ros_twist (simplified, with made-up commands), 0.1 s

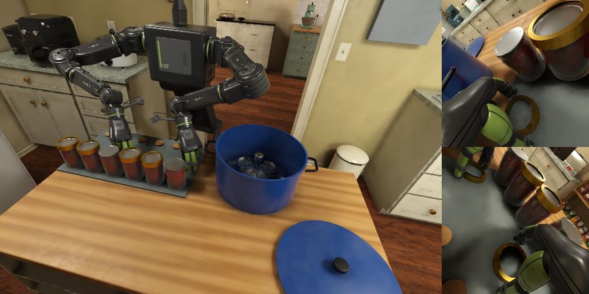R 429 -60 26, -1 0 -100, 73 68 0, 88, tips 15 -5 125, 24 98 125, 6 99 126, -10 41 66, -22 39 59. L 408 190 26, 0 1 -100, -73 -69 -1, 89, tips 15 5 125, 24 -98 126, 6 -99 125, -10 -40 66, -21 -39 60. Base. Camera 995 482 596, -77 -21 -60, -30 95 5

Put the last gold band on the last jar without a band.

right_twist: {linear: {x: 0.010, y: 0.001, z: -0.014}, angular: {x: 0.00, y: 0.00, z: 0.00}}
right_gripper: {position: 0.067}
right_thumb: {thumb_x: 0.000, thumb_y: 0.056, thumb_z: 0.000}
right_index: {index_x: 0.000, index_y: -0.060, index_z: 0.000}
right_middle: {middle_x: 0.005, middle_y: -0.055, middle_z: 0.000}
right_ring: {ring_x: 0.000, ring_y: 0.000, ring_z: 0.000}
right_little: {little_x: 0.000, little_y: 0.000, little_z: 0.000}
left_twist: {linear: {x: 0.006, y: -0.004, z: -0.010}, angular: {x: 0.00, y: 0.00, z: 0.00}}
left_gripper: {position: 0.068}
left_thumb: {thumb_x: 0.000, thumb_y: -0.053, thumb_z: 0.000}
left_index: {index_x: 0.000, index_y: 0.054, index_z: 0.000}
left_middle: {middle_x: 0.000, middle_y: 0.060, middle_z: 0.000}
left_ring: {ring_x: 0.000, ring_y: 0.000, ring_z: 0.000}
left_little: {little_x: 0.000, little_y: 0.000, little_z: 0.000}
cmd_vel: {linear: {x: 0.000, y: 0.000}, angular: {z: 0.00}}
